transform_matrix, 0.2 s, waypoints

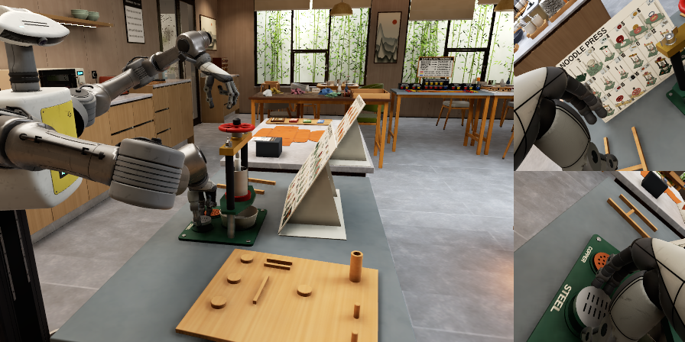R 476 -9 41, 1 2 -100, 32 95 2, 49, tips 13 17 134, 26 82 136, 7 82 135, -11 47 60. L 553 304 332, 0 0 -100, -94 34 0, 49, tips 13 -18 134, 25 -83 136, 7 -84 135, -11 -43 71. Base. Camera 508 -1041 492, 12 95 -29, 99 -13 -1
right matrix: -0.948 0.317 0.007 0.476 0.317 0.948 0.018 -0.009 -0.001 0.020 -1.000 0.041; gripper: 0.049; thumb: 0.013 0.017 0.134; index: 0.026 0.082 0.136; middle: 0.007 0.082 0.135; ring: -0.011 0.047 0.060
left matrix: -0.336 -0.942 0.003 0.553 -0.942 0.336 0.001 0.304 -0.002 -0.003 -1.000 0.332; gripper: 0.049; thumb: 0.013 -0.018 0.134; index: 0.025 -0.083 0.136; middle: 0.007 -0.084 0.135; ring: -0.011 -0.043 0.071
base: 0.000 0.000 0.000

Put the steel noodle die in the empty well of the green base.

right matrix: -0.948 0.317 0.008 0.478 0.317 0.948 0.020 -0.009 -0.001 0.021 -1.000 0.038; gripper: 0.034; thumb: 0.012 0.029 0.133; index: 0.025 0.075 0.135; middle: 0.006 0.077 0.134
left matrix: -0.336 -0.942 0.003 0.553 -0.942 0.336 0.002 0.303 -0.003 -0.002 -1.000 0.332; gripper: 0.048; middle: 0.007 -0.084 0.136; ring: -0.011 -0.044 0.070
